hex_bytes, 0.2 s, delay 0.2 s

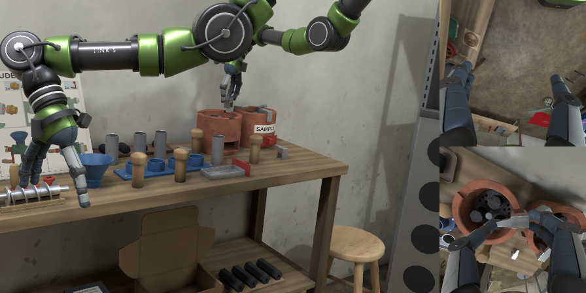R 50 274 1689, -10 99 10, 44 -4 90, 50, tips 0 -34 145, 12 33 146, -12 33 147. L -270 320 807, 0 100 0, 84 0 -55, 126, tips 0 75 145, 12 -74 147, -12 -74 147. Base. Camera 457, 2 26 96, 100 -8 0

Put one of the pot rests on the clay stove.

7E28038C582380D81DB94800800800800800800800800800800800800800800800000800800800800800800800800800800800800
